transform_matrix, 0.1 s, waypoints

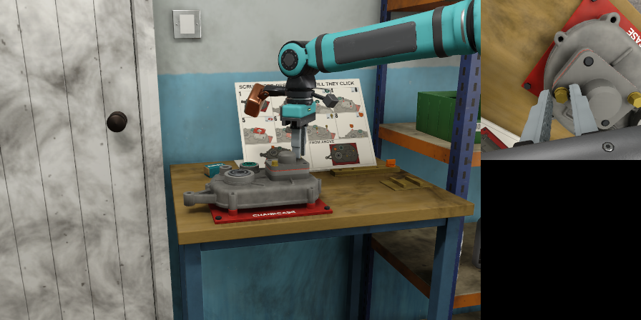R 696 124 116, 0 0 -100, -45 90 0, 22. Camera -39 819 360, 79 -56 -25, -58 -81 -2
matrix: -0.895 -0.446 0.000 0.696 -0.446 0.895 0.004 0.124 -0.002 0.004 -1.000 0.116; gripper: 0.022

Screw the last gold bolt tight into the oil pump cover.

matrix: 0.016 -1.000 0.001 0.696 -1.000 -0.016 0.002 0.124 -0.002 -0.001 -1.000 0.116
